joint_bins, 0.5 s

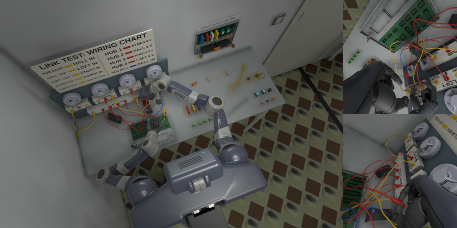R joints 8 80 -76 50 94 -58 -34, 625 62 231, 4 6 -100, 36 93 7, 1, tips 18 34 107, 19 55 108, 6 45 63, -10 43 56, -22 42 51. L joints 46 54 -91 129 16 -78 -109, 480 77 288, 99 -17 0, 5 26 96, 16, tips 15 -25 124, 15 -69 125, 6 -43 74, -10 -40 66, -21 -39 59. Torso joints 691. Base. Camera 17 76 1474, 34 -10 -93, -34 -94 -3

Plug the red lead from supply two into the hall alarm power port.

102 145 126 94 138 69 98 0 128 128 128 128 128 128 128 128 128 128 128 128 128 128 128 74 126 136 115 107 103 151 43 128 128 128 128 128 128 128 128 128 128 128 128 128 128 128 128 128 128 128
